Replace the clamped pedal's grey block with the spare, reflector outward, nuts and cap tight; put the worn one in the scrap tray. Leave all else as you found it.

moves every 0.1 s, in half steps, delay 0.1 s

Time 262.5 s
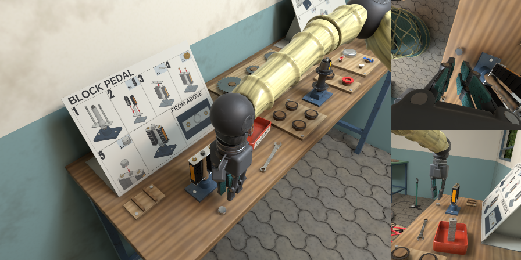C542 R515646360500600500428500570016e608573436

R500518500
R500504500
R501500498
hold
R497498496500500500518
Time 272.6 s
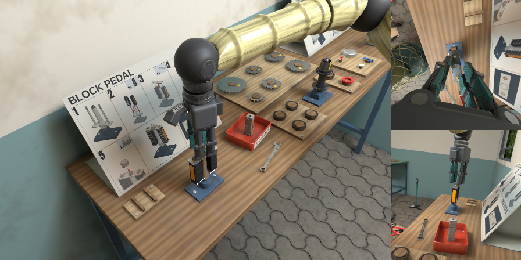C542 R499623375500600500460500592029e605567432

R500500500500394500500
R500500496501394498500
R499500497501396498500e491528509
R498500499498396499500
R500500500498394499500
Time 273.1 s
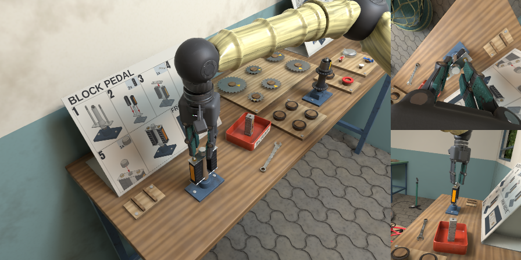C542 R499623376500600501402500519029e604574434

R500500500500394500500
R501500498500396500500
R499500497501396498500e493524505
R500500500501394498500
R500500500500396500500
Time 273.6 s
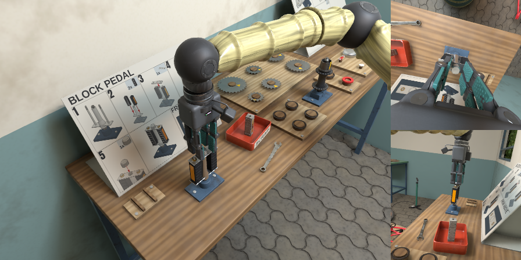C542 R499623376500600500430500429029e602580436

R500498500500396500500
R501500498500398500500e493524505
R499504497500412500500
R498508499500434500500
R500504500500462500500
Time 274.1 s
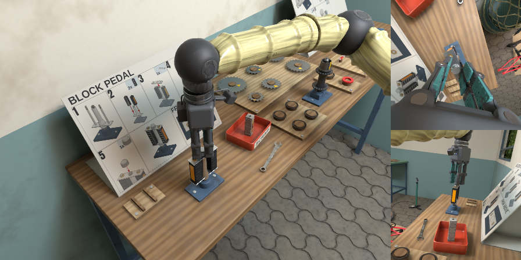C542 R499623376499600500511500401029e601585437

R501502498
R501502498501498498500
hold
R501502498500504500484
R501502498500522500500
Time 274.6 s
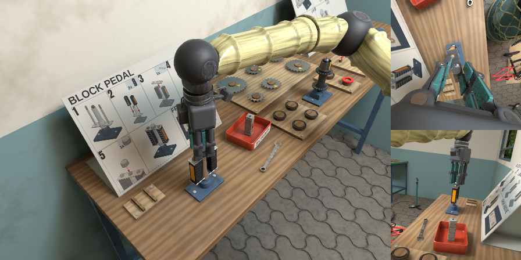C542 R499623376500600500522500402028e601586437

R502502501500546500500
R501502498500574500500
R501502498500596500500
R501502498501604498492e502486497
R501502498501606498500
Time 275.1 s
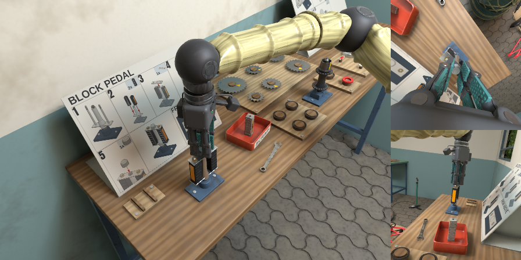C542 R499623376499600500463500407018e602583437

R501502498500606500500
R501502498500608500500
R501502498500606500500
R501502498500606500500e506480494
R501502498500606500500
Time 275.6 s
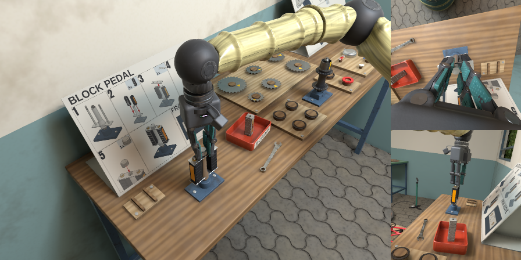C542 R499623376500600500402500479018e603578436

R501502498500606500500
R501502498500606500500e504480493
R501502498500606500500
R501502498500604500500
R501502498501606498500
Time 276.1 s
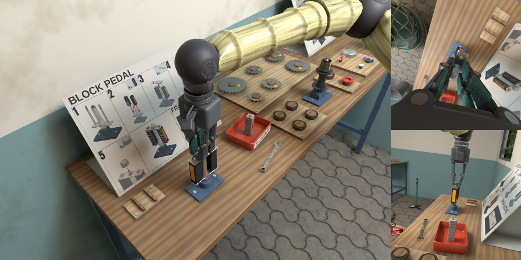C542 R499623376499600500428500569018e605572434

R501502498501606498500e503476490
R501502498502606501500
R501502498502608501500
R501502498501606498500
R501502498500606500504
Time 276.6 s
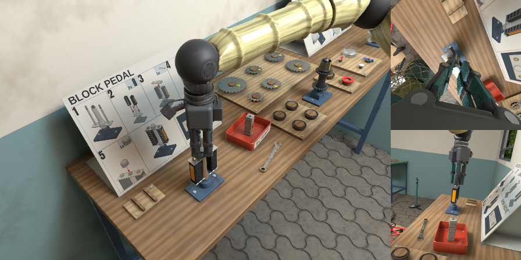C542 R499623376499600500517500599018e606565431

R501502498500606500500e505474487
R501502498500608500500
R501502498500608500500
R501502498500608500500
R501502498501610498500e503466479
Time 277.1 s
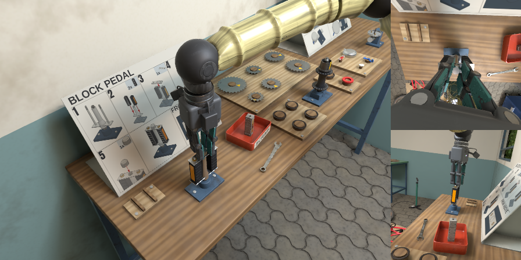C542 R499624376499600500592501539018e608556427

R501502498501610498500
R501500498501608498500
R501502498500594500500
R501502498500572500500
R501502498501542498500
